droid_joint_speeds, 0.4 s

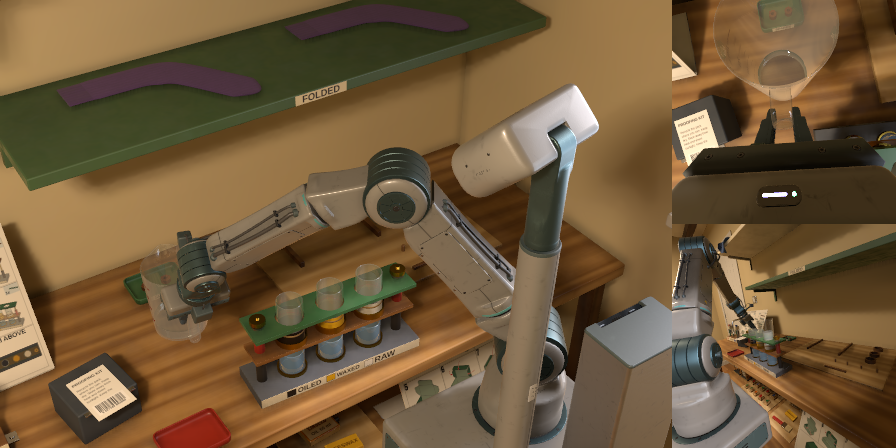R joints -56 31 -2 94 -35 45 83, 483 426 154, 49 -5 -87, -10 -100 0, 22. Torso joints 518. Base. Camera -764 872 1328, 68 -41 -60, -53 -85 -1

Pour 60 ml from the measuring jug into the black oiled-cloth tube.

[0.00, -0.38, 0.11, -0.04, 0.24, 0.46, -0.20, 1.00, 0.000, 0.000, 0.000, 0.000]
